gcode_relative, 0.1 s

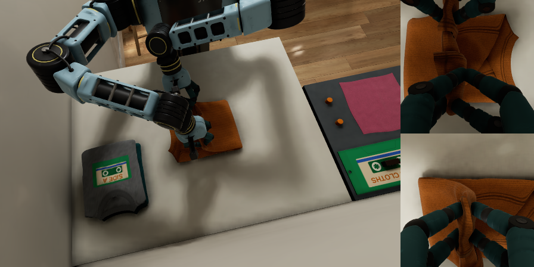R 488 -70 106, 1 28 -96, -4 -96 -28, 3, tips 18 -9 131, 19 10 130, -19 8 130, -19 -11 132. L 371 -90 116, 44 11 -89, -3 -99 -14, 0, tips 18 2 131, 19 -7 133, -19 -26 130, -19 -11 123. Base. Camera 716 -105 754, -35 5 -93, 24 97 -4

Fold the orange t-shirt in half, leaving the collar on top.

T1 G91 G1 X0.1 Y0.3 Z0.5 A0.0 B0.0 C0.0 S0.0
T2 G91 G1 X0.0 Y0.0 Z0.5
